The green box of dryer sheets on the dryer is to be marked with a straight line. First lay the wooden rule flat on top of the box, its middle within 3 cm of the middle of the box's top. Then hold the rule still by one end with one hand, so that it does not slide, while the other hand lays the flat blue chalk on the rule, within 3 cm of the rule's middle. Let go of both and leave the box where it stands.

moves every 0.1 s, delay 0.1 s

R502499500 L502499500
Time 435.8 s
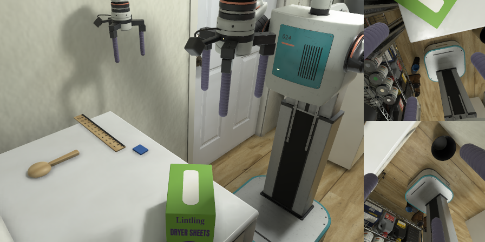C532 R447593517500600500431500572116e539493529 L526569383500600500431500572116e614503428

R499501496500497500500 L497503505500502502500
R495505490500491500500 L488509513499506505500
R490509484500486500500 L479515522499509507500
R486512479500482500500 L473519528499512509500
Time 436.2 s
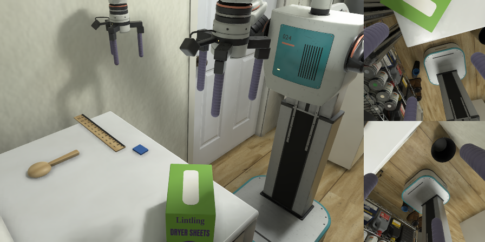C532 R446595514500600500424500566116e537494529 L521572387495600499436497576116e614502429

R485514476500479500500 L469521532499513511500
R485513475500479501494 L469521532499513511492
R486512475499479501500 L470521533500514511500
R486513476499479501491 L470520533501514512486
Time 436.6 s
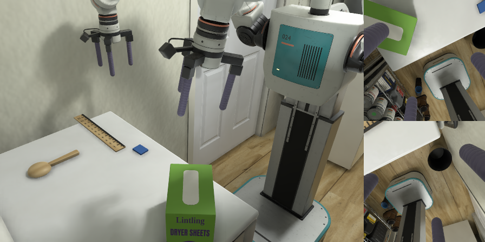C532 R438602504501600501408500539110e528499528 L507582401481598500453490588116e613502432

R486514476500479501500 L470521533501513512500
R486513475500479501496 L470521533502513511493
R485514476500479501500e478523489 L470521533503514511500
R485515477499479501496e479524489 L470522533503514512494
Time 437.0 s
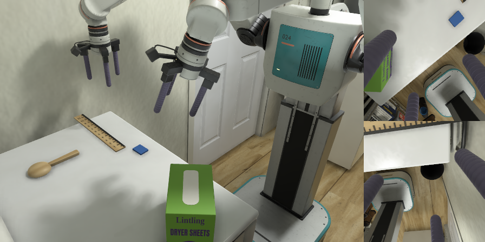C532 R431608493500600501400500506102e518507526 L493592416466594508475482595096e609505430

R486516477499479500500 L471523533504513511500
R487516477500480500496 L471523533505513511494
R488518478500480501500 L471524532505513511500
R488520480499479501496 L473525531505513511494
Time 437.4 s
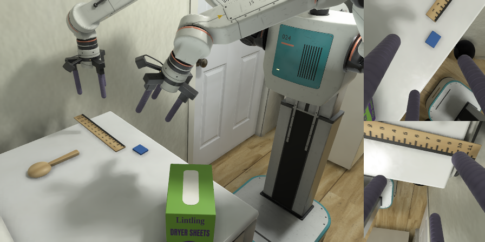C532 R424616482501600501403501474094e510518522 L479603430455586522498475597084e603514424

R490523483499479501500 L476528531506514510500
R492526486500479501496 L477531528506514510494
R495528490500480501500 L482535523507513509500
R498529494499481501500 L488539517507512509500
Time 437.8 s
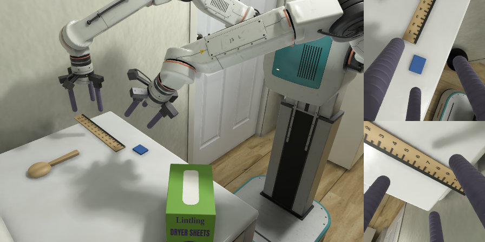C532 R419628475500600501417501444086e503529519 L468616444450577539523468592072e594530416

R501528497499485500500 L494541511506509507500
R502527499 L498541505
R502522501 L500535501
R502516501 L502526501500500501500
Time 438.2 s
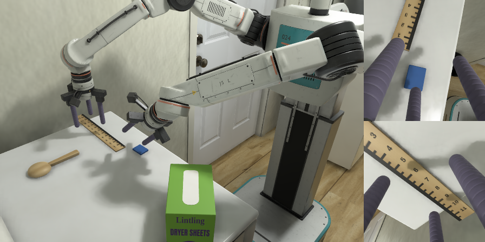C532 R418641474501600500428501431086e499537518 L464635448449571549534464587072e589550410

R502509501 L502515500
R502503500500500501500 L503506499
R502499500
hold
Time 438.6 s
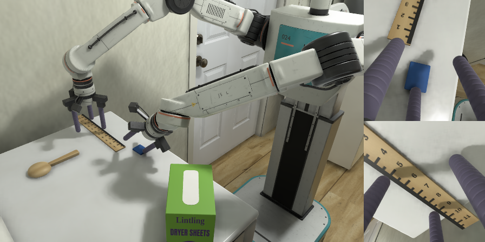C532 R418645474500600500428500431086e498539517 L464641448449570549535465587072e588556409

hold
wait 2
R503497500 L502498501
L503497501
hold
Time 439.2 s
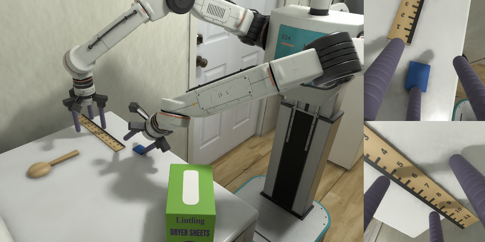C532 R419645474500600500428500431086e498538517 L465641448449571549535465587072e588555409

hold
hold
R501500501 L501500500500500500485
R501502501 L500502500500499500500
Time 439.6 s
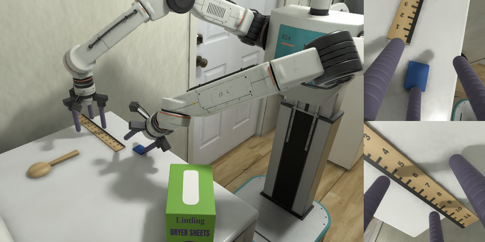C532 R419644474500600500428500431086e498538517 L465640448449571549535465587072e588555409

R501503500 L499504500500498500500
R500503500 L500504501
R500504500 L500504501500499500500
R501504500 L500504500500498500500
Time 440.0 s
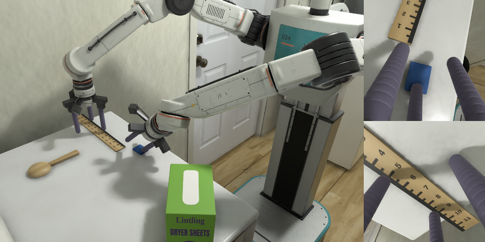C532 R418646474500600500428500431086e497540517 L464642448448571548533465588057e587556410

R501504500 L501505500
R501503501 L502505501
R502504501 L502504500
R502504500 L502504500
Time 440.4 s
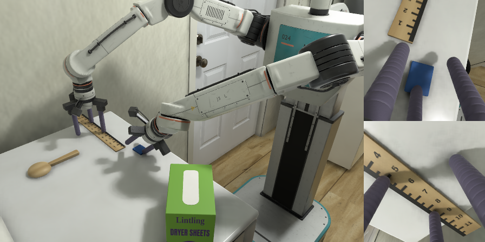C532 R418649474500600500428500431086e497541517 L463645448447571547531464588057e586557410

R502504500 L502504500
R502504500 L502504500
R502505500 L501506500
R501499500 L501499500
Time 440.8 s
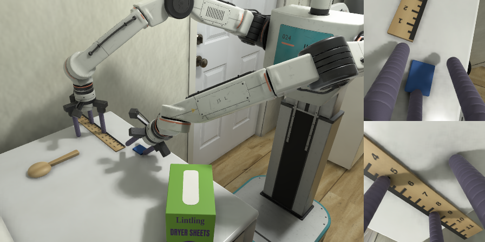C532 R418650474500600500428500431086e496543516 L464646448447570547532465588057e586558410

hold
R502499500
hold
hold
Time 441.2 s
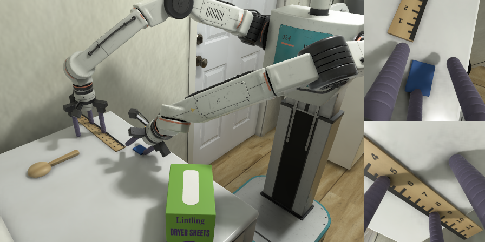C532 R418650474500600500428500431086e496543517 L463646448447571547531464588057e586558410

hold
R506500500500500500477 L501501501500501500492
R510501499 L501502502500502500480
R508501499
hold
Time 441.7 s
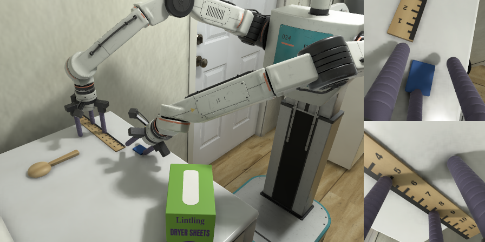C532 R419650474500600500428500431071e497541517 L464646448448571548533465588054e586559410

L501500500500500500493
R501501500499500500491 L501499501
L501491501
R503501500500501500500 L502479499
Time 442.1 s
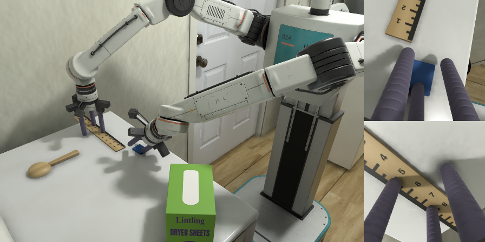C532 R420650474500600500428500431056e497541517 L463647448448571548533465588041e586559411

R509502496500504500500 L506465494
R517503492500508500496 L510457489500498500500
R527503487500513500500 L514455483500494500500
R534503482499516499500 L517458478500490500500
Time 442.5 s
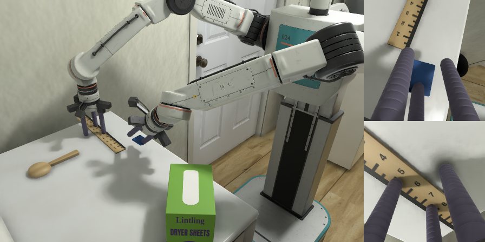C532 R423650472500600500424500435055e499538515 L465633446447571547531465588041e590549409

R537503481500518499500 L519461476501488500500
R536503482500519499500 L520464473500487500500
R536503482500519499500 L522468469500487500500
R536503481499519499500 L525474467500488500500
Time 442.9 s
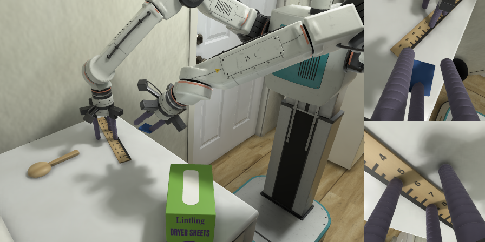C532 R437650464500600500410500457055e507531509 L473616435439571537515465592041e602531407

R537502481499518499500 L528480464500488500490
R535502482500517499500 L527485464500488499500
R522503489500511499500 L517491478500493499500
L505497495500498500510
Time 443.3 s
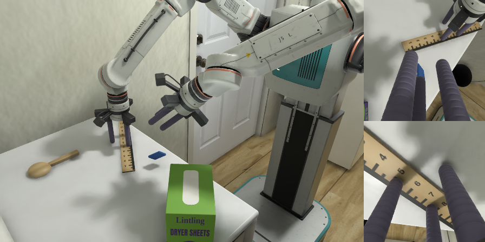C532 R451650457500600500402500482055e516526501 L484607420434570525497464593027e616518406

hold
hold
hold
L501499500
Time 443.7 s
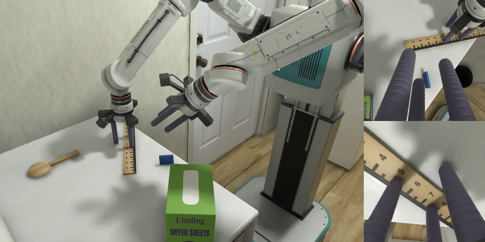C532 R453650456500600500401501485055e517525500 L486606418433570524496464593037e617517406

R501499500500500500500
hold
hold
hold
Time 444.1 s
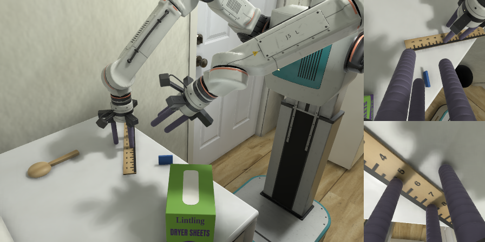C532 R453650455501600501401501485055e517525500 L485606418433571524496464593037e617517406

hold
R500502500499500501496 L501505502500497500505
R501503499499501501508 L500511504500495500514
R504504498499504500500 L499516507500493500500
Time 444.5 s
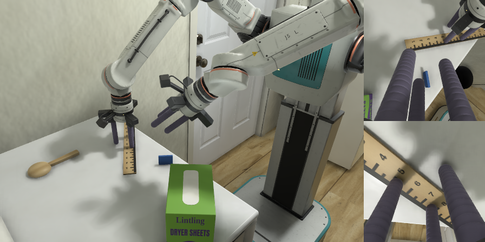C532 R453650455500600500401500485054e517525500 L486608419432570522493464593037e617517407

R510504496500507500500 L498520506500491500519
R517504494500512500500 L499521505500490500500
R523504492499516500500 L500520505500490500509
R525504492499517500500 L500520505500490500500
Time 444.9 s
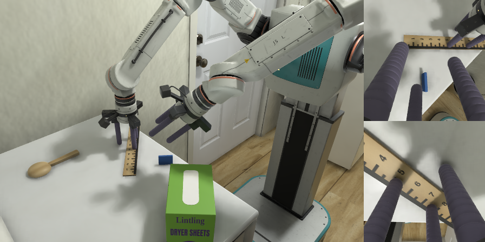C532 R458650454500600500400500497055e520524498 L484617421430571513480464591064e611515413

R525504492499517500500 L500521504499490500500
R524504492500516500500 L500521503499490500500
R523504493500515499500 L500521501499491500500
R519504494499513499500 L500522500500491500500
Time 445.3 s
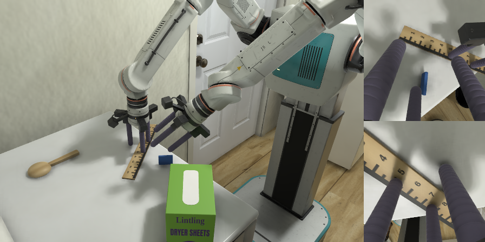C532 R467650450499600500402499521055e528521494 L484626423429571502467465587068e603515422

R514504495499509500511 L501523500500492500500
R508502497 L501522500
R504500499499499499516 L501521500
R505495505 L501517500
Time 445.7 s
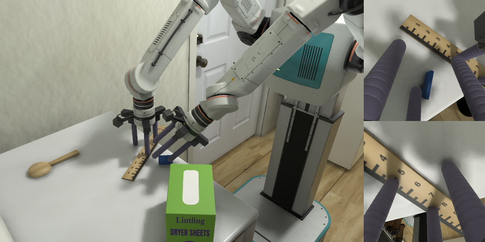C532 R471650449499600500405499530069e532520491 L484637423430571496459465584068e597518427

R508490514500501500500 L502510500
R509489520500507501500 L503503498
R511493524500512500503 L503499495
R510496524500514500500e508493502 L502499492
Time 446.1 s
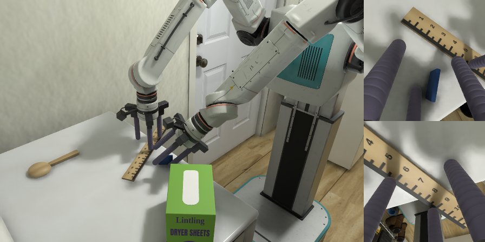C532 R474647455499600500407500536073e534516495 L484641422429571496459465584068e595522424

R509498524500515500500e508494501 L501500491
R510499524500515500500e506494502 L501500493
R510499524500515500500 L501499495
R510499524500515500500
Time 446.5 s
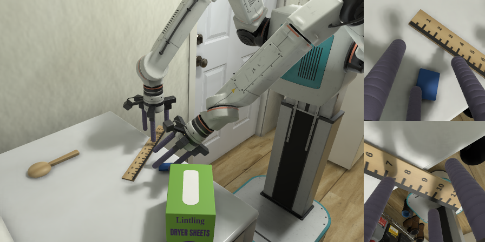C532 R478647466499600500417500556074e539511497 L484641418430571496459465584068e596523422

R510498523500514500500
R508499518500511499500
R506501513500508500500
R503511506501504500500
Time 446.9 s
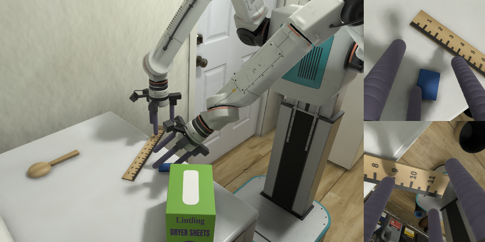C532 R482647475500600499430500571074e541507499 L484641418429571496459465584068e596523421

R501520500
R501515499
R501504500 L501499500
hold
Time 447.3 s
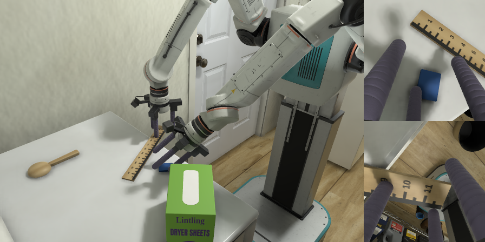C532 R482653475500600500431500573074e538510497 L484641418430571496459465584068e596523421

hold
hold
hold
R500500500
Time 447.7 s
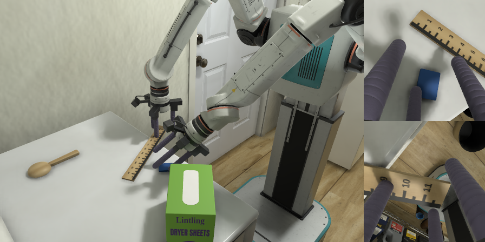C532 R482653475500600500431500573074e538510498 L484641418429571496459465584068e596523421

L501500500
hold
hold
hold
R501499500 L503503506500500500497
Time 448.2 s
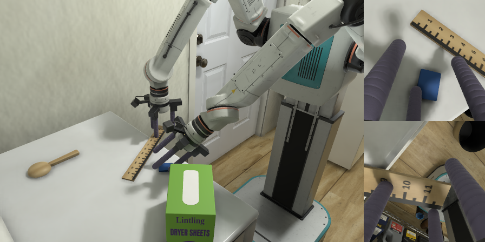C532 R482653475500600500431500573074e538510498 L484641418430571496459465584068e596523421

L504507511500499500491
L503509511
R501499500500500500484 L502509508500500501489
R501498499500501500500 L502507504
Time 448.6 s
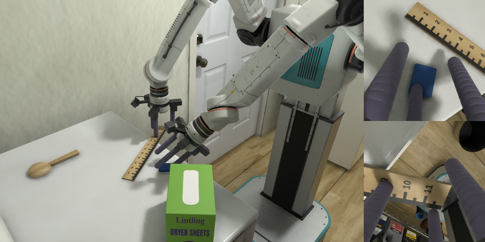C532 R482653475500600500431500573074e538511497 L485644421430571495459465584059e594524423

R502497498 L502505500
R502497499499501500500
L502500500
hold
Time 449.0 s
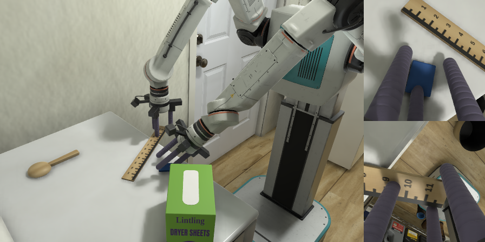C532 R482652475500600500432500574058e538510498 L485647422429570495459464584047e593525422

R501500500500500500460 L501500500500500500489
R501499500500500500460
R501499500500500500460
R501499500500500500490
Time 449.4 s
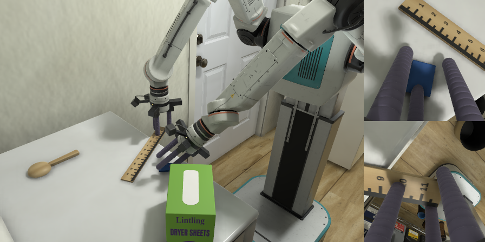C532 R482652475500600499432501574047e538510498 L485647422429570495459464584041e593526422

R501499501500500500490 L501498501500500500493
R501499500500500501490 L501490501
R501497500 L502480500
R502489501 L504468497
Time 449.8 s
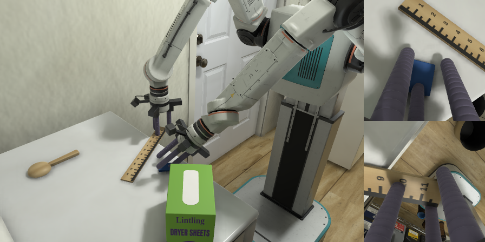C532 R482652475500600499432500574047e538510498 L485645422429570495459464584041e594524423

R502479500500500500500 L506459494
R505467493500499500500e519490501 L509455490500499500500
R507458484500498500500e521487505 L512457487
R510458476500497500500e516487509 L514459483500498500500
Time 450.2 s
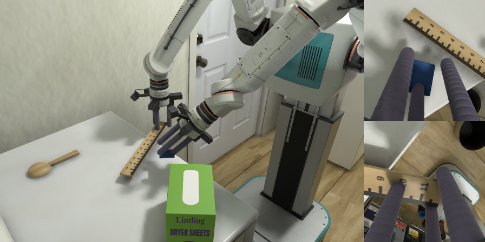C532 R482646474500600499432500574047e544506499 L487631420429570495459464584041e602513426

R512462470500496499500e510489509 L515461480
R512465468500495499500e507493507 L517466477500499499500
R513466466500495500500e504494508 L520471473500499499500
R514468464500495500500e501496505 L523477469500498500500
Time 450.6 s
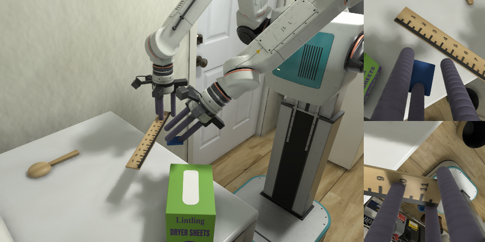C532 R487627461500600500428500569047e551500504 L494612411429570493457465583041e614504427

R515471462500495500500e497499502 L526482467
R515476460499495500500e495503498 L527488465500498500500
R516480458499495500500e496507492 L527492464
R517486456500494500500e490511489 L527495464500499500500
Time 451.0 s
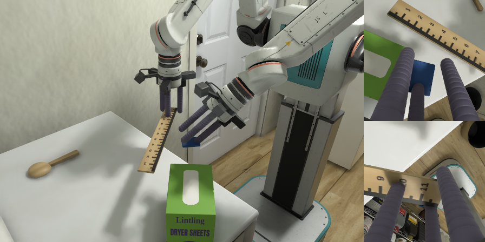C532 R493614444500600500422500563047e552499505 L505604396429570491454464582041e627500420

R517492455500494500500e488514485 L527496464500498500500
R517497455499495499500e486517483 L526496465
R517501455499496500500e487521480 L524496468
R516505456499496500500e485525478 L520497474500499500500
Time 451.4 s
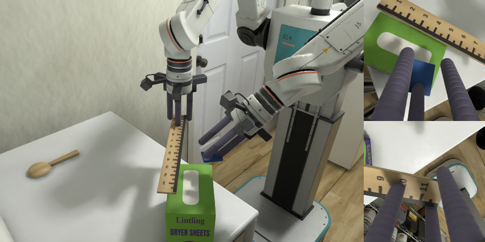C532 R501610423500600501417500556047e549504499 L517602379430570490453464581041e640502411

R516509458499497500500e483527478 L515498481
R511516470e484525482 L507498491
R506522483 L502499499
R503519494
